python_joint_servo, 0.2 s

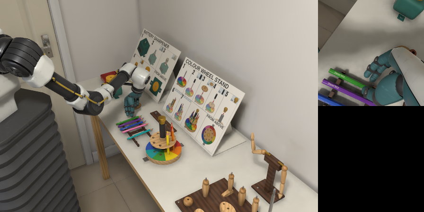R joints 30 11 65 32 -93 -49, 479 -265 840, -36 -9 -93, 59 75 -31, 15, tips 15 32 124, 23 62 126, 7 61 126, -10 40 66, -21 39 59. Torso joints 451. Base. Camera -662 -942 1746, 76 35 -55, 38 -92 -5
arm.servo_j([0.518, 0.194, 1.139, 0.555, -1.619, -0.848])
arm.gripper.move(0.015)
arm.move_thumb(0.015, 0.032, 0.124)
arm.move_index(0.023, 0.062, 0.126)
arm.move_middle(0.007, 0.061, 0.126)
arm.move_ring(-0.010, 0.040, 0.066)
arm.move_little(-0.021, 0.039, 0.059)
torso.move(0.451)
base.move(0.000, 0.000, 0.000)

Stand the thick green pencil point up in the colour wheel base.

arm.servo_j([0.516, 0.199, 1.105, 0.558, -1.589, -0.868])
arm.move_middle(0.007, 0.062, 0.126)
